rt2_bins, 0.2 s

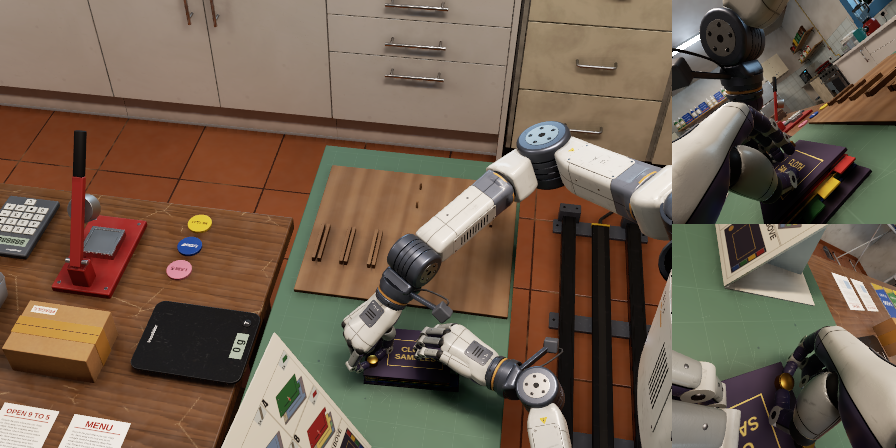R 552 -145 25, 0 0 -100, 69 72 0, 6, tips 16 32 106, 18 60 108, 7 45 62, -10 43 56, -22 42 51. L 444 -180 49, 63 -30 -71, -64 31 -70, 14, tips 15 -33 123, 21 -62 126, 4 -62 125, -12 -63 122, -28 -65 109. Base. Camera 378 761 1304, 17 -69 -71, -98 -20 -4

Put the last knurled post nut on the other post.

0 128 126 128 127 128 59 255 128 128 128 128 128 128 128 128 128 128 128 128 128 128 128 128 128 128 128 128 128 150 128 128 128 128 128 128 128 128 128 128 128 128 128 128 128 128 128 128
